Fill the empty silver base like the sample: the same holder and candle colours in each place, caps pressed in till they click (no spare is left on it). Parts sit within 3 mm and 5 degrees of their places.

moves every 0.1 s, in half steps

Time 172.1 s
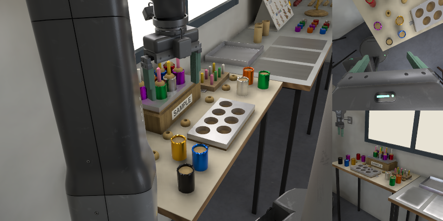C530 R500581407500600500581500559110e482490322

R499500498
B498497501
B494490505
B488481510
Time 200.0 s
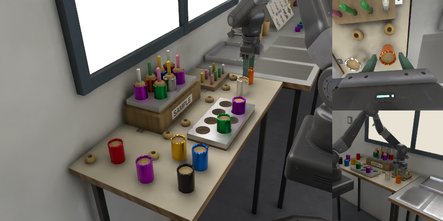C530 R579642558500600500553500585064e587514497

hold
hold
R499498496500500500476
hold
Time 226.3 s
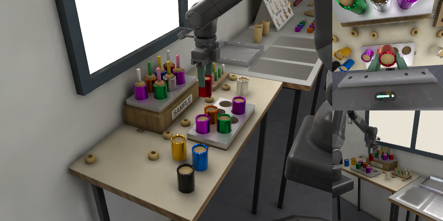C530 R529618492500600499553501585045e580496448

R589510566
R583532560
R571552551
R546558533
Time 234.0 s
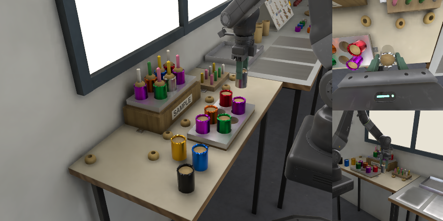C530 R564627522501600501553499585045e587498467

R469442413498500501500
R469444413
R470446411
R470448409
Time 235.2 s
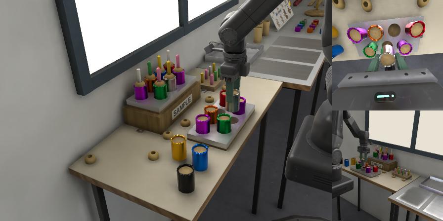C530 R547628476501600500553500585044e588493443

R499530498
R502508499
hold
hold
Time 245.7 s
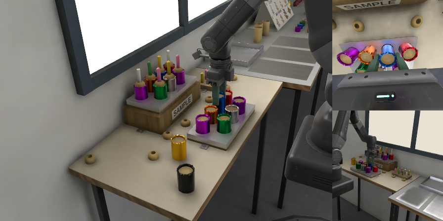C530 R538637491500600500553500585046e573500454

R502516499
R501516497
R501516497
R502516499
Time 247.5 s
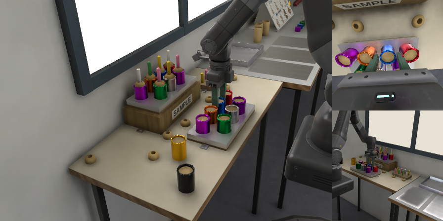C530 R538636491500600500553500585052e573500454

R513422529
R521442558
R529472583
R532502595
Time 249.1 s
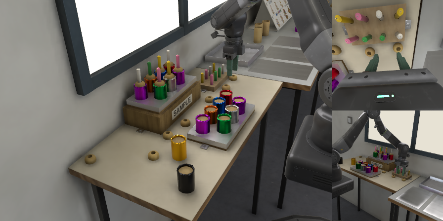C530 R564642563500600499553501585052e579519499

R517514549
R509506524
hold
hold
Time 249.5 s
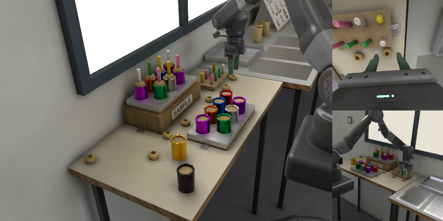C530 R566645571500600500553500585052e580523504

hold
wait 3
R501498496
hold
hold
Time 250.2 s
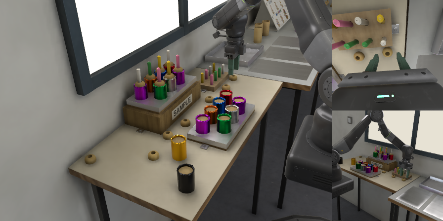C530 R566645570500600500553500585052e580523503

hold
R501512497
R501528496
R501534496
R499528498
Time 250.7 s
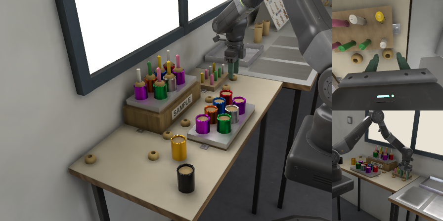C530 R566650570500600500553500585052e579525505

R501516497
hold
hold
R500496500500500500476
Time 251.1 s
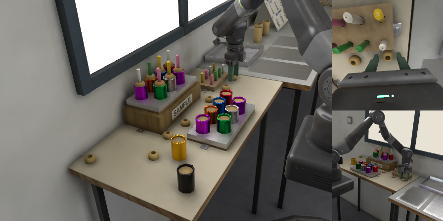C530 R566652570500600500553500585052e579526506

hold
hold
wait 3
R501498497500500500491
hold
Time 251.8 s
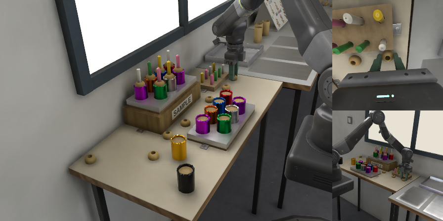C530 R566652570500600499553500585034e579527506

hold
R499476485
R497454469
R492446437
R489452408
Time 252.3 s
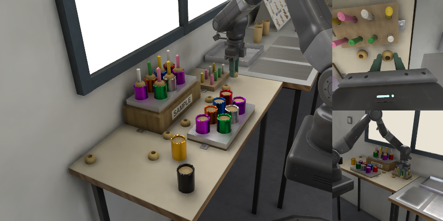C530 R565645563500600500553500585034e580520500

R487460392
R488468390
R488472388
R488472388
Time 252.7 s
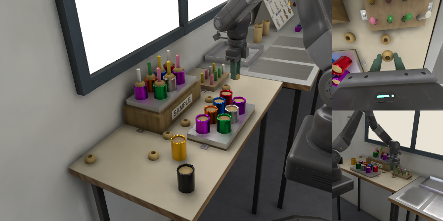C530 R562637540500600500553500585034e580508483

R488474388
R488474388
R488474388
R488474388
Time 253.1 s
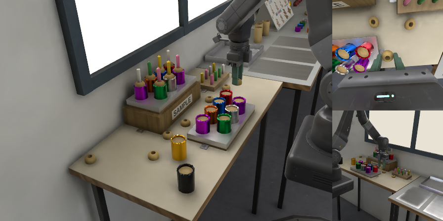C530 R559632516501600500553500585034e583499466

R486478388
R487482392
R489492410
R494500436
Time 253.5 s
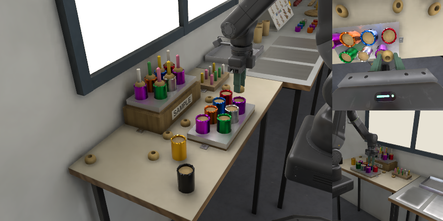C530 R556628494501600500553499585034e588494451

R497504467
hold
hold
hold
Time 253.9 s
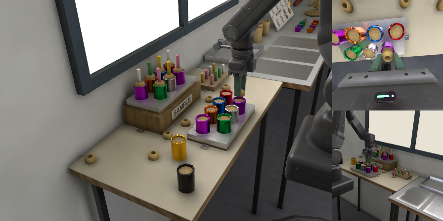C530 R556629490500600500553500585034e588494449

hold
hold
R500500500
hold
R500500500
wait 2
R500510500
R500520500
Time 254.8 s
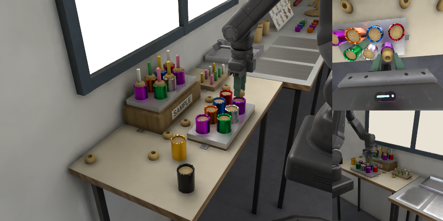C530 R555630490500600500553500585034e587494450

R500522500
R500518500
R500514500
R502512499
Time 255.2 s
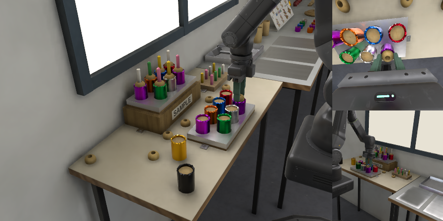C530 R555634490500600500553500585034e583496453

R501508497
hold
hold
R500502500500500500510
R500502500500500500506
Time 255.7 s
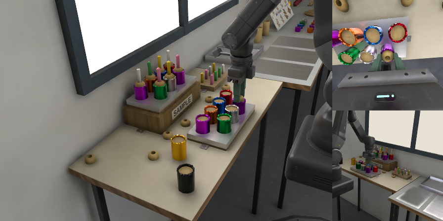C530 R555635490500600500553500585034e583496453

hold
hold
R502498499
R502486499
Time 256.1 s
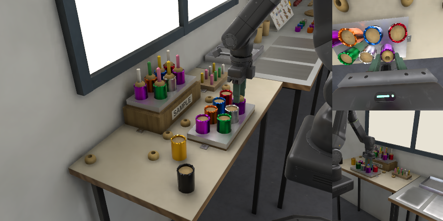C530 R555635490501600500553500585040e583496453

R502476499
R500482500
hold
hold
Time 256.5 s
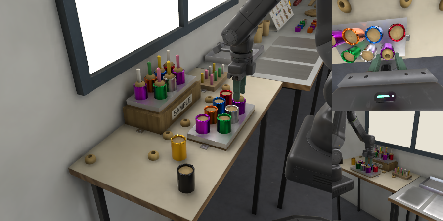C530 R555632490500600500553500585040e585495451

R501498497500500500482
hold
hold
R500500500
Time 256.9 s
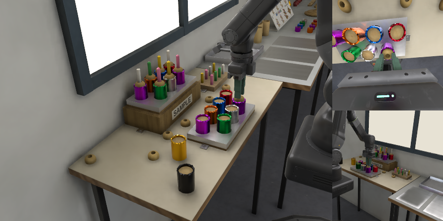C530 R555632490500600500553500585022e586495451

hold
R500506500
R502510499
R502512499
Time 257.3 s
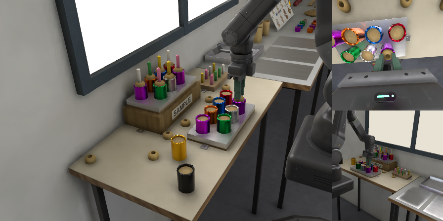C530 R555632490500600500553500585023e585495452

R502514499
R502518499
R502520499500500500500
hold
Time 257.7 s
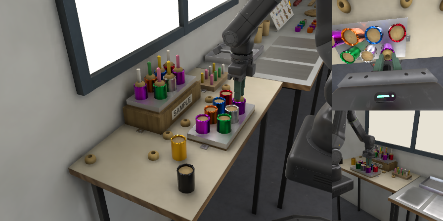C530 R555633490500600500553500585023e584495452

hold
R502494499
R502470506499500498530
R500452536500500500500
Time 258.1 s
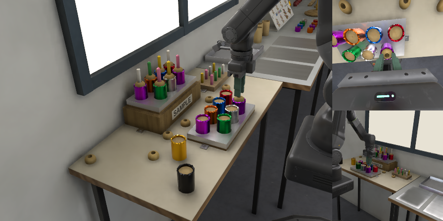C530 R555629491500600500553500585024e587494451

R499452568
R496482591
R497516599
R498536601
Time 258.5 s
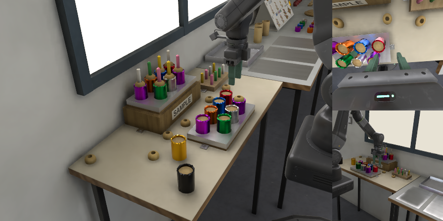C530 R555627511500600499553501585053e586496458

R497542599
R499546598
R498546596
R497546594
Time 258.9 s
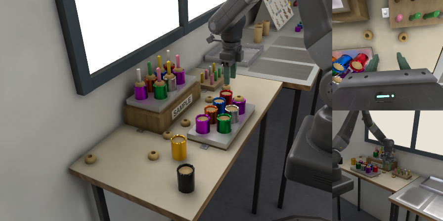C530 R554637532500600499553501585053e578505477

R497544592
R499536575
R500524553
R499512526
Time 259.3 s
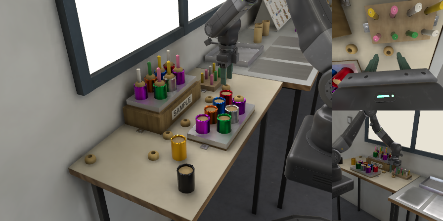C530 R554644547500600499553501585053e574515490

hold
R499498498
hold
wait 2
R501498496
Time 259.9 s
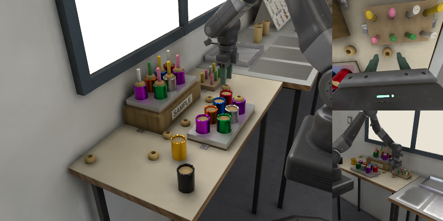C530 R554645548500600500553500585053e574515491

hold
hold
hold
R501514497
R501528497
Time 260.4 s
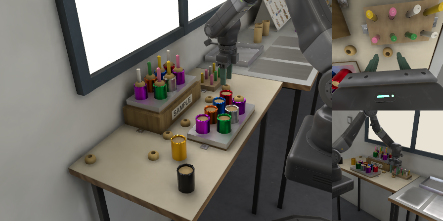C530 R554646547500600500553500585053e574516491

R501534497
R501528497
R501516497
hold
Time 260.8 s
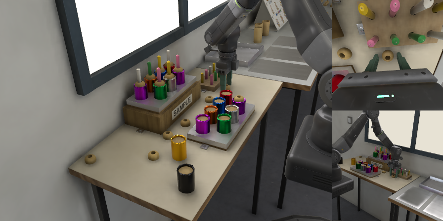C530 R554652547500600499553500585053e571519494

hold
R501498497500500500475
hold
hold
hold
